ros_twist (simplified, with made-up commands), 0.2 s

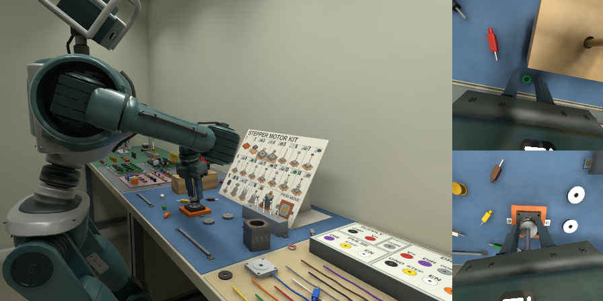R 348 96 63, 15 8 -99, 50 -86 1, 36. L 464 453 14, 6 -16 -99, -96 -26 -1, 30. Base. Camera 144 -908 386, 30 94 -16, 95 -30 1

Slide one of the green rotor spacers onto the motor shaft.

right_twist: {linear: {x: 0.001, y: 0.001, z: -0.032}, angular: {x: 0.00, y: 0.00, z: 0.00}}
right_gripper: {position: 0.032}
left_twist: {linear: {x: 0.000, y: 0.000, z: 0.000}, angular: {x: 0.00, y: 0.00, z: 0.00}}
left_gripper: {position: 0.030}
cmd_vel: {linear: {x: 0.000, y: 0.000}, angular: {z: 0.00}}
